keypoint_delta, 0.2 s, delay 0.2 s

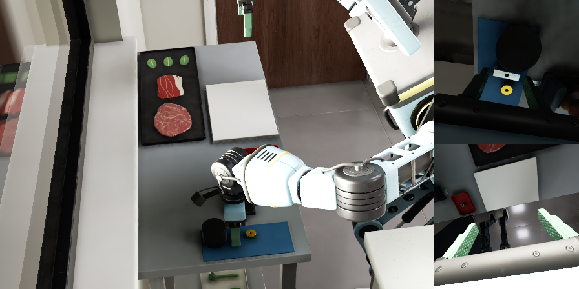R 30 917 1599, -1 100 -1, -10 0 100, 110. L -16 1198 1089, 0 100 1, -1 -1 100, 63. Camera 1235, -3 65 76, 100 5 0

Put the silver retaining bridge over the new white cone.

R500500500 L500518499501500502499501502
